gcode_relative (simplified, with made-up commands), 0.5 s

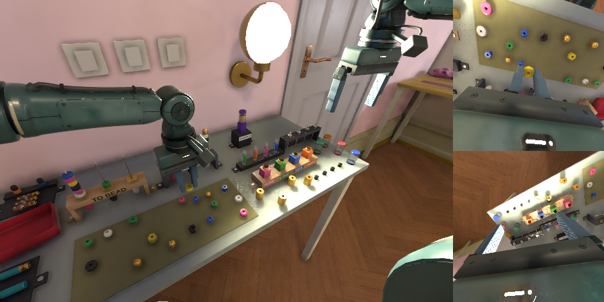R 439 -445 1031, 0 0 -100, 0 100 0, 110. L 458 -33 861, 0 -1 -100, -23 97 -1, 22. Base. Camera 113 -26 1208, 77 -24 -59, -30 -96 0

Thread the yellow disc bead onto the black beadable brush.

T2 G91 G1 X40.4 Y93.9 Z48.8 A0.3 B-0.2 C0.5 S0.0
